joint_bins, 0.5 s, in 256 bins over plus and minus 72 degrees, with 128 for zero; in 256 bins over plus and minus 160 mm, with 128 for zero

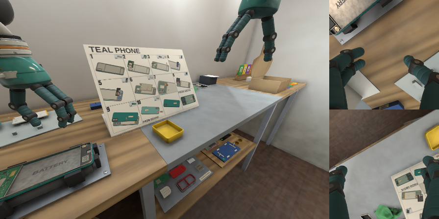R joints 98 71 -68 90 -79 97 132, 509 -282 232, 0 0 -100, 0 100 0, 126, tips 0 -75 146, 12 74 147, -12 74 147. L joints 77 68 -63 101 90 -84 -51, 479 249 82, -1 -7 -100, 17 98 -7, 68, tips 0 43 146, 12 -42 147, -12 -42 147. Torso joints 466. Base. Camera 198 -12 227, 90 -12 -43, -13 -99 0

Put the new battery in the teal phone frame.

128 128 128 128 128 128 128 255 128 128 128 128 128 128 128 128 128 133 124 125 79 128 125 28 138 128 128 128 128 128 128 128 128 128 128 128 128 128
